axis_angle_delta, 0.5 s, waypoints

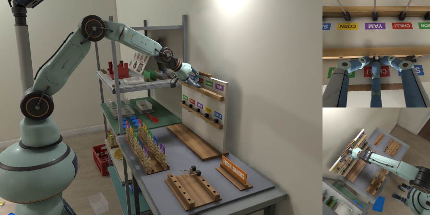R 755 31 346, 77 2 -64, 32 86 41, 22, tips 0 -25 147, 20 12 147, 8 -5 130. Base. Camera 102 -1073 636, 35 88 -31, 92 -38 -4

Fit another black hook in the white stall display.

position: -3.4 -1.0 3.2; rotation: 0.58 -0.82 -0.02 0.5; gripper: 2.3; thumb: 0.0 0.0 -0.1; index: 0.0 0.0 0.0; middle: 0.0 0.0 0.0
base: 0.1 0.0 0.0
